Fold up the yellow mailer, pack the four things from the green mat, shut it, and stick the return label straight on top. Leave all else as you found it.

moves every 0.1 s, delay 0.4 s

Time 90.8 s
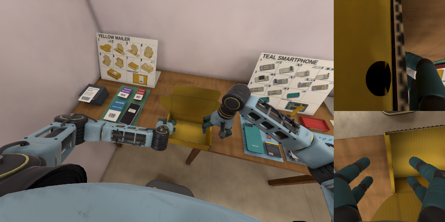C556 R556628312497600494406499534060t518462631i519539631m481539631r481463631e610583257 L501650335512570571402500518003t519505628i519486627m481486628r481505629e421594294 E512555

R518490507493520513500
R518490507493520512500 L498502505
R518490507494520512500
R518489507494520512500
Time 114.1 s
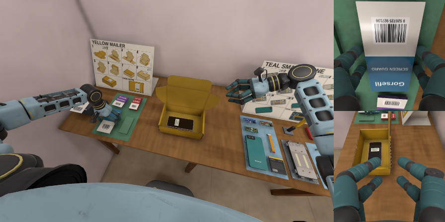C556 R573602345420558518522500597025t518479631i519521631m481521631r481480631e610581259 L418653342500600500403500523082t519548631i519451631m481451631r481550631e385564281 E512555

Lt500497500i500504500m500504500
Lt500490500i500514501m500513500r500487500
Lt500484499i500523499m500523499r500479499
Lt500484499i500525498m500525498r500476498
hold
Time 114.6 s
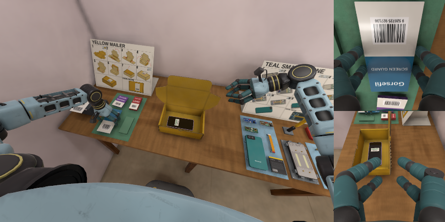C556 R573602345420558518522500597025t518479631i519521631m481521631r481480631e610581259 L418653342500600500403500523079t519548631i519452631m481453631r481547631e385564281 E512555

L500493499
L499480497
L499463495
L499448492
L504441490500497500500
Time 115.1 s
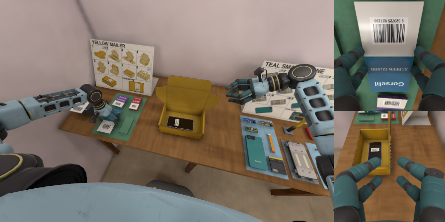C556 R573602345420558518522500597025t518479631i519521631m481521631r481480631e610581259 L418653342500600500403500523074t519545631i519454631m481455631r481545631e385564281 E512555

L512441489500491500500
L522452489499484500500
L530468491499479499500
L535482493499476499500
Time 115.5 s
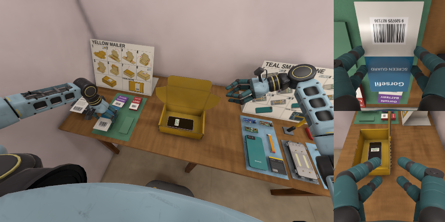C556 R573602345420558518522500597025t518479631i519521631m481521631r481480631e610581259 L417641340500600500403499523074t519545631i519454631m481455631r481545631e383560278 E512555

L537492494499475499500
L537497495500475500500
L536499494500475500500
L536499494500475500500
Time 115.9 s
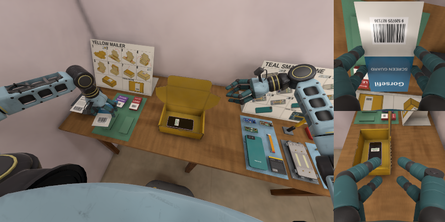C556 R573602345420558518522500597025t518479631i519521631m481521631r481480631e610581259 L424627338500600500400500506074t519545631i519454631m481455631r481545631e381556275 E512555

L537499494500475500500
L537499495500475500500
L537499495500475499500e516509521
L538499495500475499500
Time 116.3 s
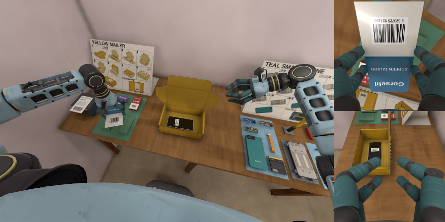C556 R573602345420558518522500597025t518479631i519521631m481521631r481480631e610581259 L436626336499600500403499477074t519545631i519454631m481455631r481545631e384559280 E512555

L540499495500475499500
L544499495500475500500
L548500496500475500500
L554500497500476500500
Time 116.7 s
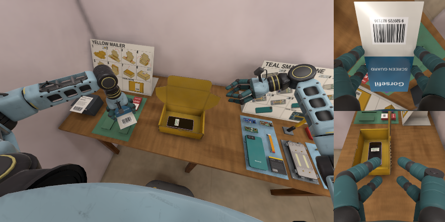C556 R573602345420558518522500597025t518479631i519521631m481521631r481480631e610581259 L448626335499600500413499450074t519545631i519454631m481455631r481545631e388563286 E512555

L561500499500477499500
L567499500500478499500
L570499501501480499500
L572499502501481500500e562510528
